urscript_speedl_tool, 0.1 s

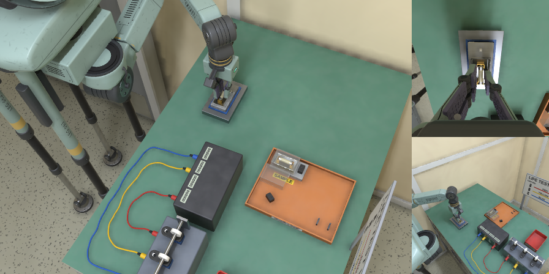R -25 1050 774, 0 100 0, 90 0 -44, 14. Base. Camera 1118, -6 86 51, 100 7 0

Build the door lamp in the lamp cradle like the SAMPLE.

speedl(in_tool([0.002, 0.010, -0.020, 0.00, 0.00, 0.00]), a=5)
rq_move(226)
set_base([0.000, 0.000, 0.00])
